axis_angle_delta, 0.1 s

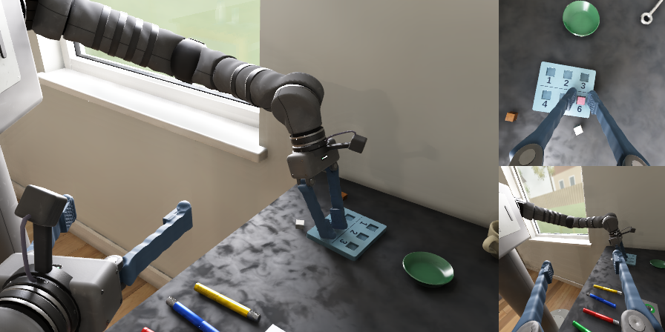R 387 -249 259, 9 99 -13, 100 -9 3, 124. L 668 45 33, 30 -24 -92, -62 -79 0, 24. Camera 554 -656 553, -5 87 -49, 100 6 0

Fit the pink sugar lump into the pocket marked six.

right position: 0.0 0.0 0.0
left position: 0.2 1.1 2.0; rotation: -0.01 0.20 0.98 5.1
